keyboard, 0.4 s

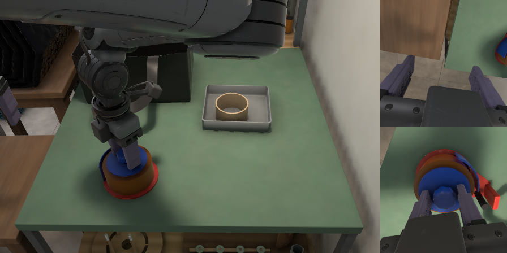R -167 543 501, 0 100 0, -68 0 73, 46. L -414 426 507, 0 100 0, 100 0 -4, 94. Camera 1397, -4 68 73, 100 6 0

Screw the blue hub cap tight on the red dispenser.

R> q48
